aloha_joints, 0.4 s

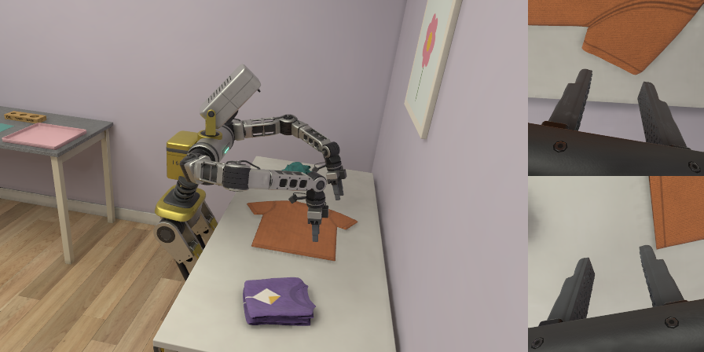R joints 114 45 -119 86 -77 74 -143, 530 -273 921, 14 -1 -99, 1 100 -1, 45. L joints 100 22 -104 70 -88 66 -146, 609 102 912, 32 -11 -94, 26 97 -3, 46. Torso joints 334. Base. Camera 514 -1608 1735, -13 90 -41, 98 18 8
[1.749, 0.392, -1.810, 1.229, -1.530, 1.161, -2.544, 0.41, 1.997, 0.787, -2.082, 1.507, -1.351, 1.286, -2.491, 0.41, 0.334, 0.000, 0.000, 0.000]

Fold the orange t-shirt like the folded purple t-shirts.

[1.624, 0.313, -1.806, 1.019, -1.572, 1.007, -2.715, 0.41, 1.868, 0.618, -2.093, 1.367, -1.389, 1.137, -2.439, 0.41, 0.334, 0.000, 0.000, 0.000]
